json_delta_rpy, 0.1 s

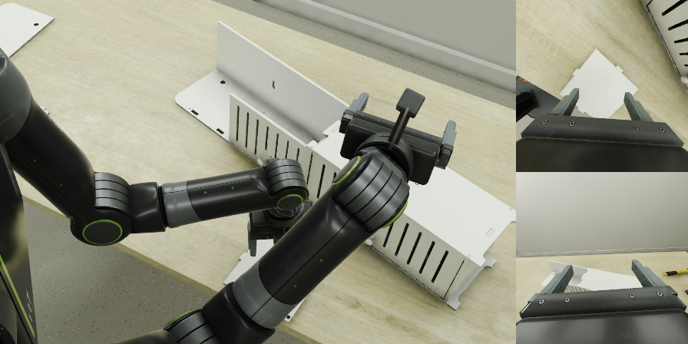R 649 89 485, 62 72 -29, 76 -65 0, 110. L 534 184 76, 5 7 -100, 97 -23 3, 84. Camera 242 -442 1096, 23 61 -76, 95 -30 5

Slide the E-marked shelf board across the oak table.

{"left": {"position": {"x": 0.3, "y": -1.5, "z": -0.9}, "rotation": {"roll": -0.9, "pitch": 0.3, "yaw": 0.2}}}
